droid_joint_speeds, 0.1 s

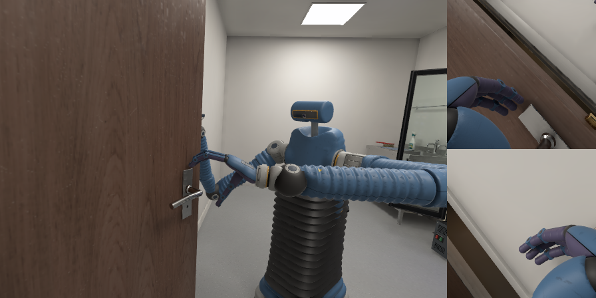R joints 53 32 3 120 42 -52 87, 772 -311 1202, 56 82 9, 78 -56 27, 116, tips 15 -27 139, 23 111 142, 6 111 142, -11 111 137. L joints 113 53 -100 97 34 7 62, 902 149 1043, 53 -63 -57, -36 44 -82, 116, tips 15 27 139, 23 -111 142, 6 -111 142, -10 -112 138. Torso joints 198. Camera 1261 665 1240, -62 -77 -15, -78 62 5

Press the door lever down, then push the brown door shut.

[0.00, 0.00, 0.00, 0.00, 0.00, 0.00, 0.00, 0.00, 0.000, 0.000, 0.000, 0.000, 0.000, 0.000, 0.000, 0.000, 0.000, 0.000, 0.000, 0.000, 0.02, -0.09, 0.00, -0.02, 0.03, -0.13, 0.03, 0.00, 0.000, 0.000, 0.000, 0.000, 0.000, 0.000, 0.000, 0.000, 0.000, 0.000, 0.000, 0.000, 0.000]
